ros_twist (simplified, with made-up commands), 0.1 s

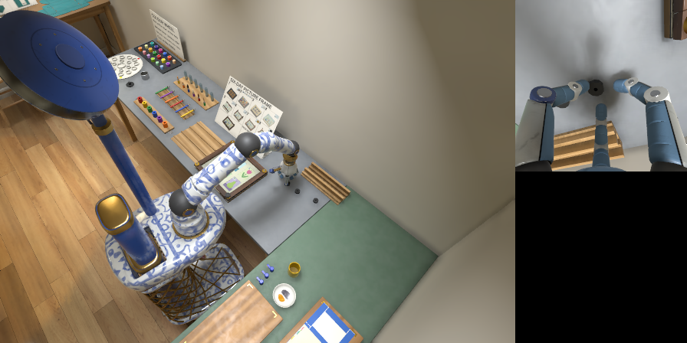R 597 -2 862, -1 1 -100, 69 72 0, 39, tips 0 -27 146, 24 14 146, -24 14 147. Base. Camera -55 -665 2186, 34 48 -81, 82 -57 0

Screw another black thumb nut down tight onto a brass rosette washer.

twist: {linear: {x: 0.009, y: -0.021, z: -0.031}, angular: {x: 0.00, y: 0.00, z: 0.00}}
gripper: {position: 0.039}
thumb: {thumb_x: 0.000, thumb_y: 0.000, thumb_z: 0.000}
index: {index_x: 0.000, index_y: 0.000, index_z: 0.000}
middle: {middle_x: 0.000, middle_y: 0.000, middle_z: 0.000}
cmd_vel: {linear: {x: 0.000, y: 0.000}, angular: {z: 0.00}}
